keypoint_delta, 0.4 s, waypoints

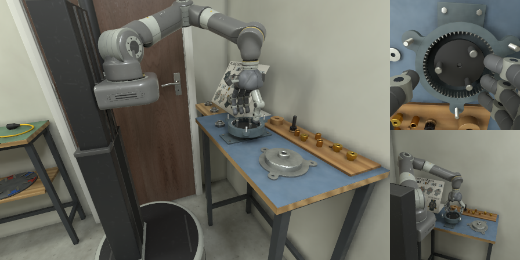R 199 270 740, 0 100 2, -29 -2 96, 84, tips 0 -62 176, 30 46 178, 0 46 178, -30 46 178. Camera 372, -3 41 91, 100 7 0

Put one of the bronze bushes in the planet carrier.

R500481501495499511502499487t500513500i500500500m500500500r500500499
